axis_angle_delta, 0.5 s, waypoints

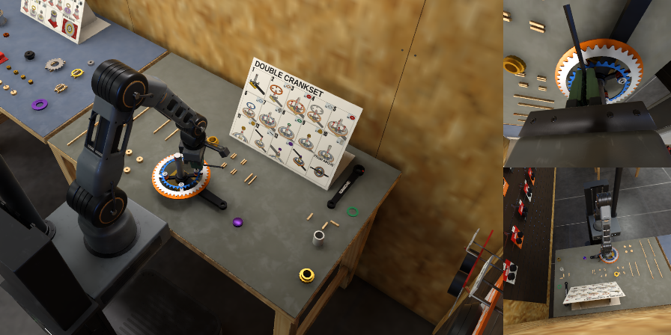R 413 -18 97, 0 0 -100, -90 -44 0, 4. Base. Camera -278 -723 1273, 51 36 -78, 58 -82 0

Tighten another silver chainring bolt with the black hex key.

position: -0.2 -0.1 1.4; rotation: -0.02 -0.09 1.00 2.7; gripper: 0.0
base: 0.0 0.0 0.0
